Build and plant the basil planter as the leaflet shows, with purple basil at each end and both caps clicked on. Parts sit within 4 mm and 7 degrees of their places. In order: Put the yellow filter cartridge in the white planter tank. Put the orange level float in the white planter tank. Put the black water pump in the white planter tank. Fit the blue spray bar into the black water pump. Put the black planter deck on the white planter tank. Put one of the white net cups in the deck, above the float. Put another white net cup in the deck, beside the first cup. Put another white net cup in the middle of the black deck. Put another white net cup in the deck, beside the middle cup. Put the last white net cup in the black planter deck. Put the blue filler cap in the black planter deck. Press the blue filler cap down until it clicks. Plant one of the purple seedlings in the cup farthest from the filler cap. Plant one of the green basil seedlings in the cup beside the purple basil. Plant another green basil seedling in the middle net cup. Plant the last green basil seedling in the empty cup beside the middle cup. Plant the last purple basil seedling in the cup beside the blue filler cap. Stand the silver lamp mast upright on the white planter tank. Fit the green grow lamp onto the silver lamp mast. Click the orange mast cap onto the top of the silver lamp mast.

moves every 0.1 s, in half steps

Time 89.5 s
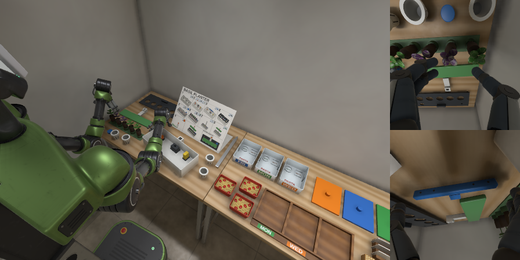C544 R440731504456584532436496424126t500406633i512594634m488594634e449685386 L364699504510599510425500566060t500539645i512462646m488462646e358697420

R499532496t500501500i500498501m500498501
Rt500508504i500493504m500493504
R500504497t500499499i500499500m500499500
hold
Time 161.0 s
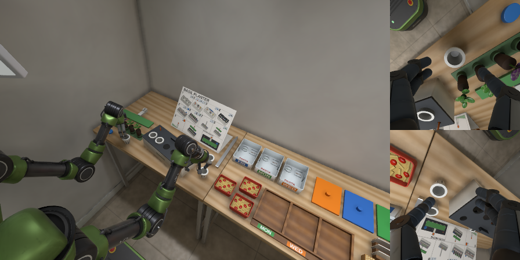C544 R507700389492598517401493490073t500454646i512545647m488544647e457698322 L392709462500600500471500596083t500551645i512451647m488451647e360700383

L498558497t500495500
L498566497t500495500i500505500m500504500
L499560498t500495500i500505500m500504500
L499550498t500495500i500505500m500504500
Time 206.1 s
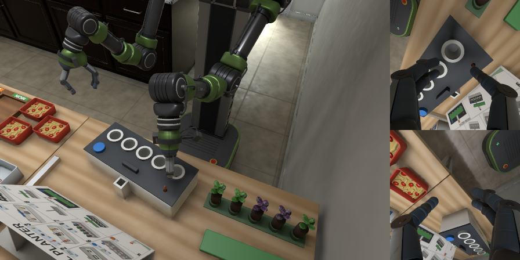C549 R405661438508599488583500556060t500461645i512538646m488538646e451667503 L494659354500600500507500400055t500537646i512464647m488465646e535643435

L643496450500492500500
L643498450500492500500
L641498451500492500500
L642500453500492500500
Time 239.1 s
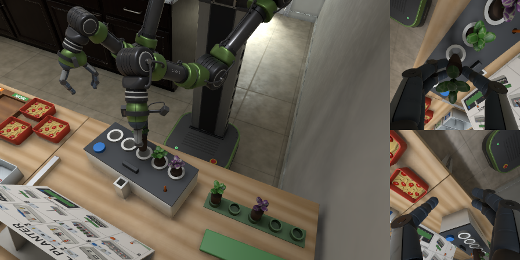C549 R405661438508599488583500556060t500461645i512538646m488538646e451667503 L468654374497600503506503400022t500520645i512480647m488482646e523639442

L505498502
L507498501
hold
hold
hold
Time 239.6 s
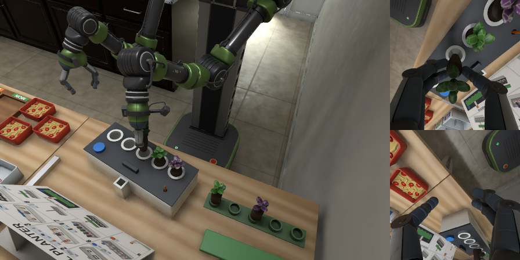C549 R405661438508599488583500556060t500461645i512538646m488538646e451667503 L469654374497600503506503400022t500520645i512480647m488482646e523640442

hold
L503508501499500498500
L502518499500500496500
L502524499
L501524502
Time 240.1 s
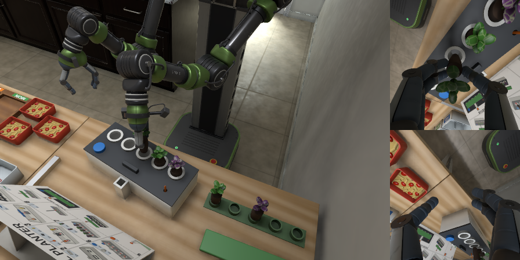C549 R405661438508599488583500556060t500461645i512538646m488538646e451667503 L469656373499600503507503400022t500520645i512480647m488482646e523640443

L501522502499500498500
L504526503
L503538501
L503550501
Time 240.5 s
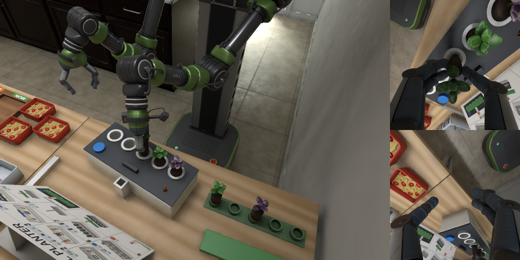C549 R405661438508599488583500556060t500461645i512538646m488538646e451667503 L469660373500600502507502400022t500520645i512480647m488482646e524641444

L503554501
L503550501
L504534503
hold
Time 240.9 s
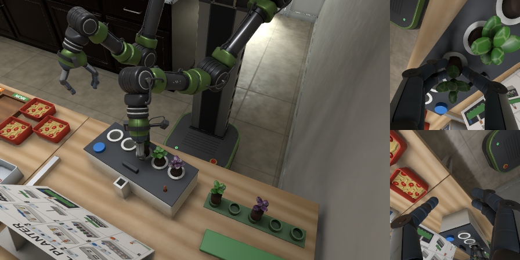C549 R405661438508599488583500556060t500461645i512538646m488538646e451667503 L469668373500600502507502400022t500520645i512480647m488482646e526644445

hold
hold
L503502501500502500500t500496499i500504499
Lt500499500i500501500m500501500
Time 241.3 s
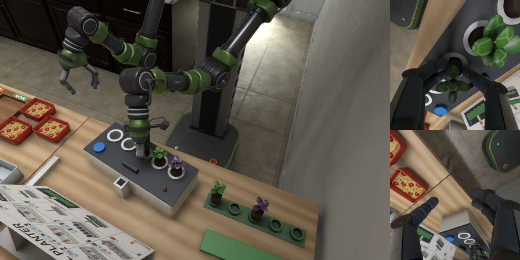C549 R405661438508599488583500556060t500461645i512538646m488538646e451667503 L469669373500600502506502400022t500519645i512480647m488482646e526644445

Lt500501500i500499500m500499500
L503500501t500503500i500498500m500498500
L503488501t500504500i500497500m500497500
L504468503t500505500i500496500m500496500
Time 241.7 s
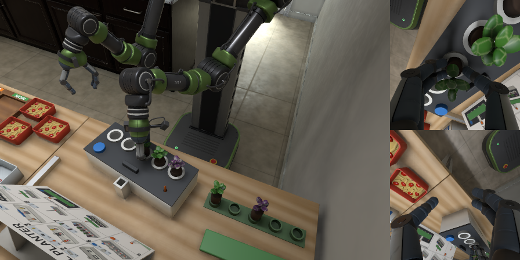C549 R405661438508599488583500556060t500461645i512538646m488538646e451667503 L469668373500600502506502400027t500522645i512478647m488479646e526644445

L503440501501498502500t500513500i500488499m500488500
L507420501t500519500i500481499m500480500
L526412489t500521500i500480500m500479500
L552418478500496500500
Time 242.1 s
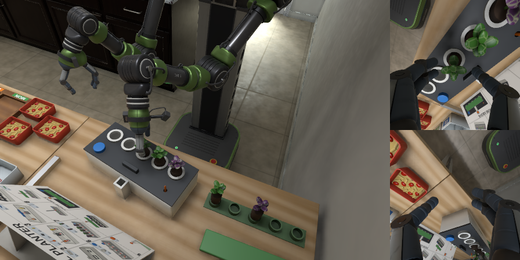C549 R405661438508599488583500556060t500461645i512538646m488538646e451667503 L470657373499600502507502400066t500542645i512459647m488460647e524641443

L585438459499494498500m500492500
L612462448499492498500
L629484440498490501500
L636496436498490501500
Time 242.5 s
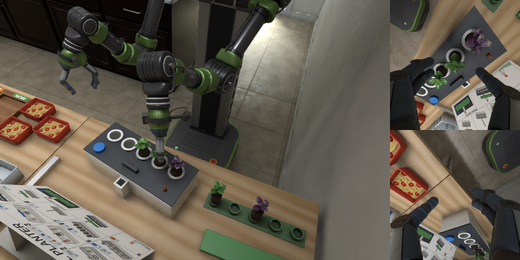C549 R405661437508599488583500556060t500461645i512538646m488538646e451667503 L487651364499600502511502401075t500547645i512455647m488455647e530641438

L637502435498490501500
L637508435499490498500
L636516436499490498500
L634522437499492498500
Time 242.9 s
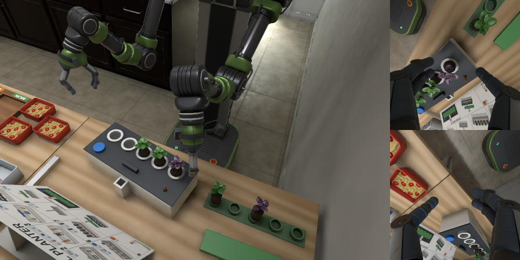C549 R405661438508599488583500556060t500461645i512538646m488538646e451667503 L508652353499600501516501401075t500547645i512455647m488455647e540644433

L629532440497492499500
L620542444497492499500
L593550458497492499500
L564550472
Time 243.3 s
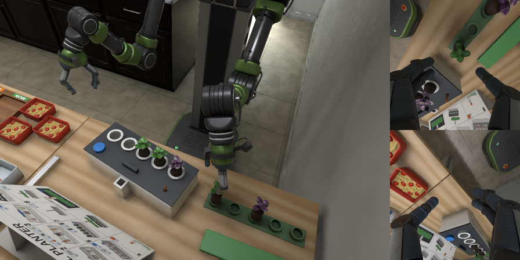C549 R405660437508599488583500556060t500461645i512538646m488538646e451667503 L525659345500600500520500402075t500547645i512455647m488455647e550646431

L534538487
L516522496500498500500
hold
L503500501
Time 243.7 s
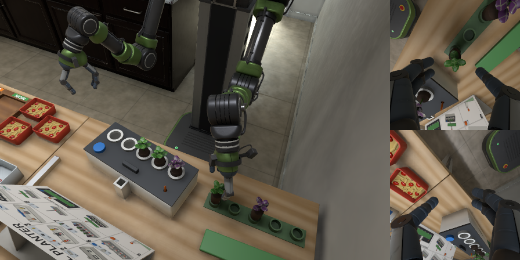C549 R405661437508599488583500556060t500461645i512538646m488538646e451667503 L528663343500600500522500402075t500547645i512455647m488455647e553648431

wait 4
L499498503
hold
L499498503
hold
hold
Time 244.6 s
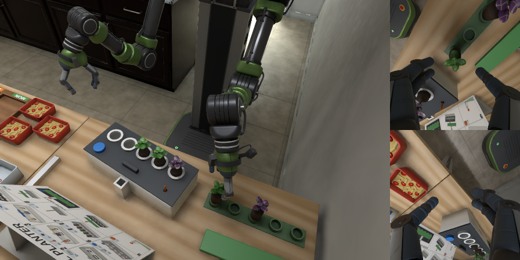C549 R405661437508599488583500556060t500461645i512538646m488538646e451667503 L528663343500600500522500402075t500547645i512455647m488455647e552648431

L501514502t500494501i500505500m500505500
L501530502
L501554502m500505500
L501570502t500495500i500505500m500505500
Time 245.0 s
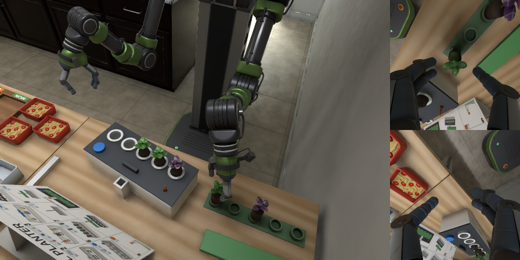C549 R405661437508599488583500556060t500461645i512538646m488538646e451667503 L528668343500600501522501402065t500541646i512459647m488460647e553649433

L501574502t500495500i500505500m500505500
L501566502498500501500t500495500i500505500m500505500
L501554502t500495500i500505500m500505500
L501540502t500495500i500505500m500505500
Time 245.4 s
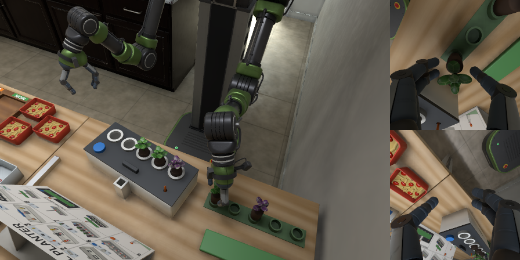C549 R405661437508599488583500556060t500461645i512538646m488538646e451667503 L528679343500600500522500402053t500535646i512465647m488465647e554653436

L502524504t500495500i500505500m500505500
Lt500494500i500505500m500505500
Lt500494500i500505500m500505500
L503500501t500494500i500506500m500505500
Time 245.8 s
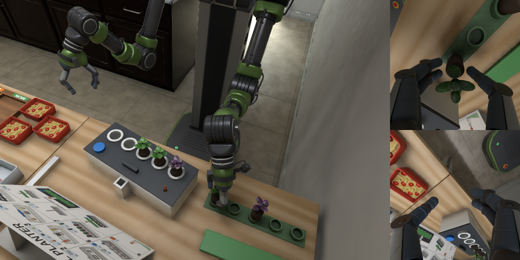C549 R405661437508599488583500556060t500461645i512538646m488538646e451667503 L528681344500600500522500402041t500529646i512470647m488471647e555654437

Lt500494500i500506500m500505500
Lt500494500i500506500m500505500
Lt500494500i500506500m500505500
Lt500494500i500506500m500505500
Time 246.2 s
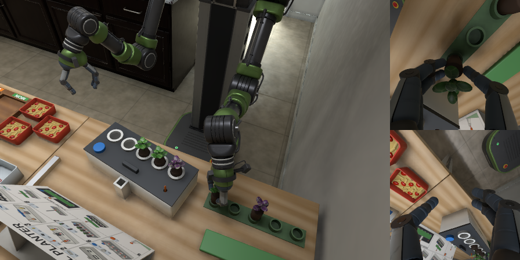C549 R405661437508599488583500556060t500461645i512538646m488538646e451667503 L528681343500600500522500402029t500522646i512477647m488476647e555654437

Lt500494500i500506500m500505500
Lt500499500i500501500m500506500
Lt500496498i500503499m500502499
Lt500492497i500506498m500504498
hold
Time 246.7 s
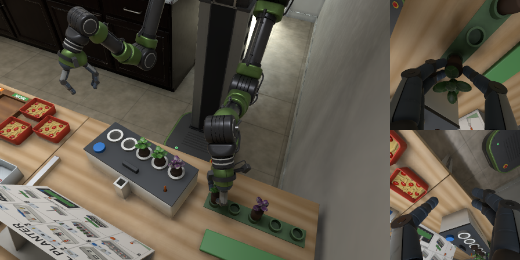C549 R405661437508599488583500556060t500461645i512538646m488538646e451667503 L528681343500600500522500402026t500521646i512478647m488478647e555654437

Lt500494498i500505498m500503499
hold
hold
L501482502
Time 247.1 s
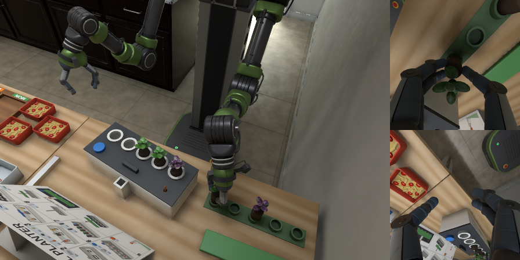C549 R405661437508599488583500556060t500461645i512538646m488538646e451667503 L528681343500600500522500402024t500519645i512478647m488478646e555654437

L501462502
L501434502500502500500m500504499
L499410503i500505499
L497384504500504500500
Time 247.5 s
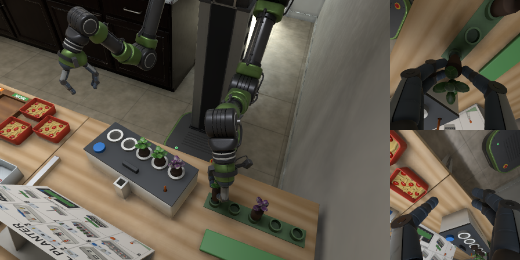C549 R405661437508599488583500556060t500461645i512538646m488538646e451667503 L528673343500600500521500402024t500519645i512478647m488479646e554652435

L494366505500504500500
L487356509502506499500
L475356517502506499500
L454366528502506499500t500495499i500505499
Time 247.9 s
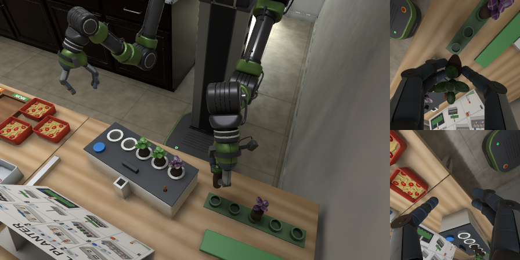C549 R405661437508599488583500556060t500461645i512538646m488538646e451667503 L526652344500600500518500402023t500519645i512479647m488479646e550644428

L430380540503506501500m500504499
L407402551
L391422559503506501500t500494498i500506498
L380444565m500504499
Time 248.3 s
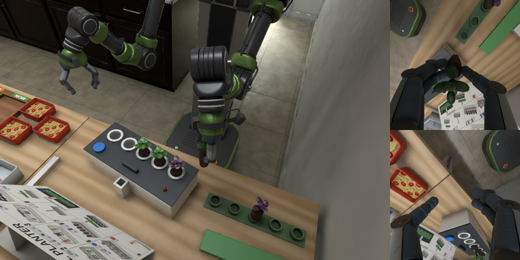C549 R405661437508599488583500556060t500461645i512538646m488538646e451667503 L513635351500600501515501401023t500519645i512479647m488479646e541636426

L375460568500506500500
L372476571500506500500
L371484572503506501500
L369494573503506501500
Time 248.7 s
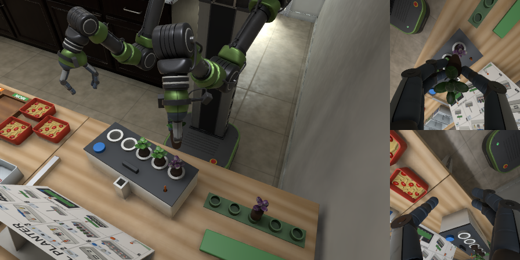C549 R405661438508599488583500556060t500461645i512538646m488538646e451667503 L493630362500600502512502401022t500518645i512479646m488480646e529632430

L368500571503506501500
L370508570501506502500
L372518571501506502500
L378536568501506502500
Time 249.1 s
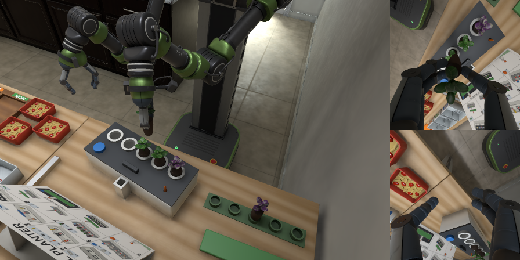C549 R405661438508599488583500556060t500461645i512538646m488538646e451667503 L472631373500600503509503400022t500518645i512480646m488480646e519629437

L388558563
L414586548501506502500
L445606532
L473602518501504502500
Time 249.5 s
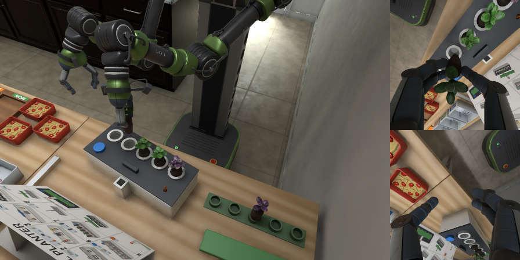C549 R405661438508599488583500556060t500461645i512538646m488538646e451667503 L456643381500600503506503400022t500518645i512480646m488480646e514630444

L491586509
L497554504500502500500
L502528504
hold
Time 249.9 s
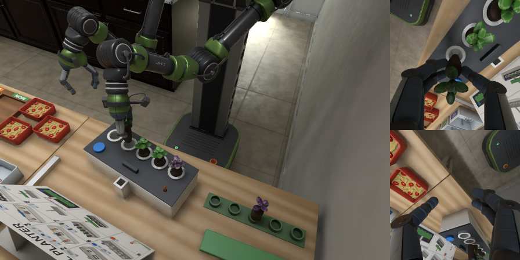C549 R405661437508599488583500556060t500461645i512538646m488538646e451667503 L455654382500600504505504400022t500518645i512480646m488480646e516635446

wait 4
L504498500
L504498500
hold
L504498500
hold
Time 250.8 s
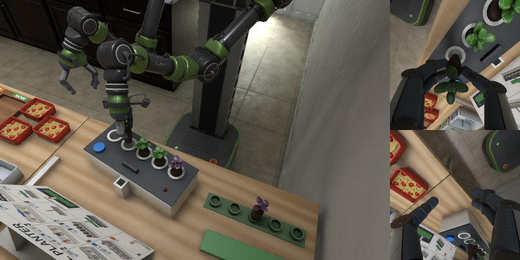C549 R405661438508599488583500556060t500461645i512538646m488538646e451667503 L455654382500600503505503400022t500518645i512480646m488480646e516635446

hold
L505506502501500502500
L507514501504500503500
L507520501
L504522500
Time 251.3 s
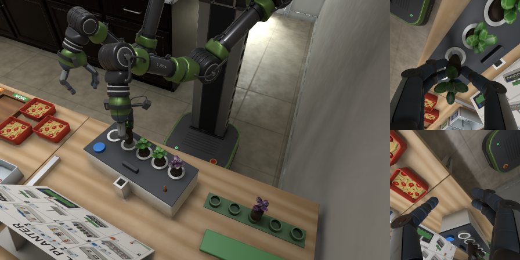C549 R405661438508599488583500556060t500461645i512538646m488538646e451667503 L455656382499600505505505400022t500518645i512480646m488480646e517636446

L503522501
L503526501
L503538501
L503550501
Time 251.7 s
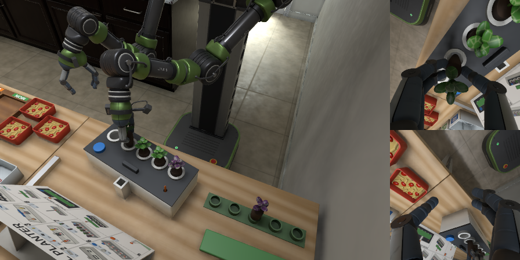C549 R405661438508599488583500556060t500461645i512538646m488538646e451667503 L455661382499600505505505400022t500518645i512480646m488480646e518638447

L503552501
L503546501
L503530501m500505499
L504516503
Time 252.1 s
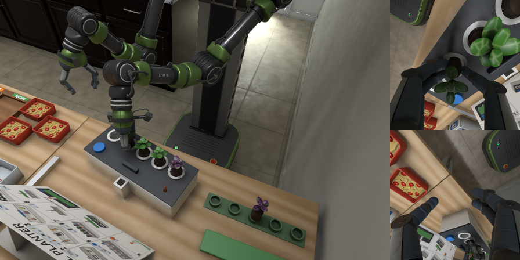C549 R405661438508599488583500556060t500461645i512538646m488538646e451667503 L455668382499600505505505400021t500518645i512480646m488480646e519640448

L504506503
hold
L504504503500500500500
hold
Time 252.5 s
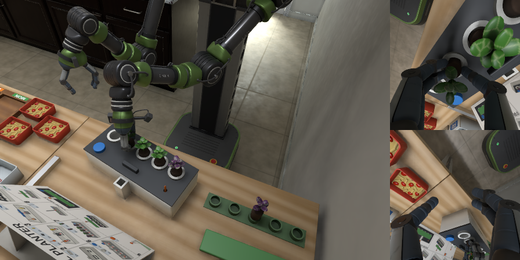C549 R405661438508599488583500556060t500461645i512538646m488538646e451667503 L455669381499600504505505400021t500518645i512480646m488480646e519640448

Lt500497499i500504499m500503499
L504504503502502499500t500499500i500501500m500501500
Lt500501500i500499500m500499500
Lt500502500i500498500m500498500
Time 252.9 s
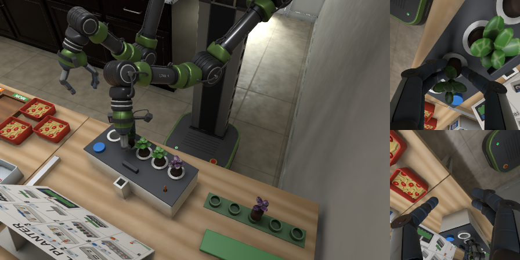C549 R405661438508599488583500556060t500461645i512538646m488538646e451667503 L455669382499600504504504400022t500518645i512479647m488479647e519640448

L504502503500502500500t500504500i500497500m500497500
L503488501500500500500t500505501i500496500m500496500
L503468501500498500500t500517501i500487500m500488500
L503440501t500528501i500481500m500481500
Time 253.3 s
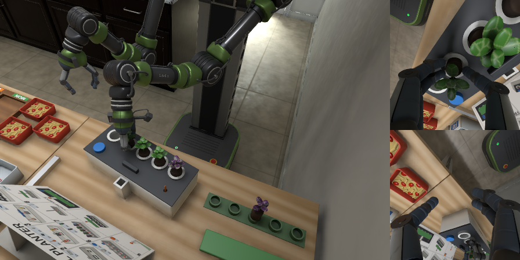C549 R405661438508599488583500556060t500461645i512538646m488538646e451667503 L455668382499600504504504400033t500524645i512473647m488474647e519640448

L506416499i500481500m500480500
L527406491500498500500t500514500
L552406478500494500500
L586428461500492500500
